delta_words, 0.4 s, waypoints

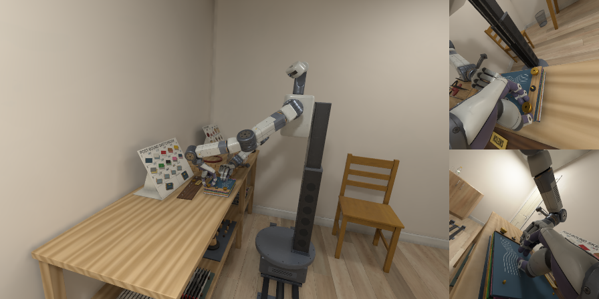R 26 540 1330, -32 74 -58, -36 -67 -65, 9, tips 16 38 122, 24 61 125, 7 61 125, -10 40 66, -21 39 59. L -68 533 1230, 0 100 -1, -93 -1 -38, 27, tips 15 -26 125, 24 -67 125, 6 -68 125, -10 -41 63, -22 -39 56. Base. Camera 590, 1 25 97, 100 -5 0

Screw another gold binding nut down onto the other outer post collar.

R left 1 down 14 away 3 tipaway 1 open 33t497466504i500500500m500500500r500500500l500500500 L left 1 down 2 ccw 50 close 1t500500500i500500500m500500500r500500503l501500503 B500500500
